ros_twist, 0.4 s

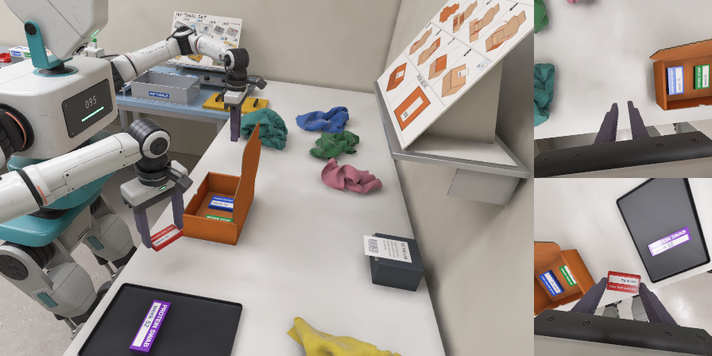R 421 -217 135, -3 14 -99, -56 -83 -10, 73. L 470 282 158, 1 1 -100, 0 -100 -1, 22. Base. Camera 717 -814 695, -10 84 -53, 98 16 8

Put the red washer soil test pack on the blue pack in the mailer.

right_twist: {linear: {x: 0.033, y: 0.230, z: 0.000}, angular: {x: 0.09, y: 0.05, z: -0.82}}
right_gripper: {position: 0.071}
left_twist: {linear: {x: 0.000, y: 0.000, z: 0.000}, angular: {x: 0.00, y: 0.00, z: 0.00}}
left_gripper: {position: 0.022}
cmd_vel: {linear: {x: 0.000, y: 0.000}, angular: {z: 0.000}}
